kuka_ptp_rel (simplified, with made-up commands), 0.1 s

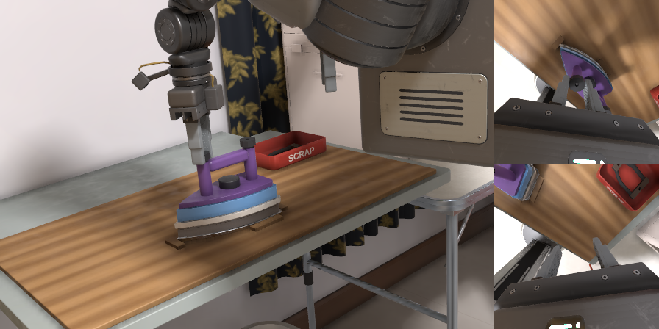R joints 120 33 -113 130 -70 16 148, 419 -221 992, 0 0 -100, 60 -80 0, 60. L joints 119 2 -130 104 -46 20 -149, 494 69 929, 0 0 -100, 39 -92 0, 28. Torso joints 701. Base. Camera -222 796 1237, 62 -72 -31, -78 -62 -10

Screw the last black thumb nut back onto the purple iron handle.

R: PTP_REL {A1 0.02, A2 0.03, A3 0.01, A4 0.07, A5 0.00, A6 -0.01, A7 0.04}
L: PTP_REL {A1 -0.42, A2 0.32, A3 0.83, A4 0.00, A5 -1.00, A6 -0.29, A7 5.77}
L: GRIP(42.7)
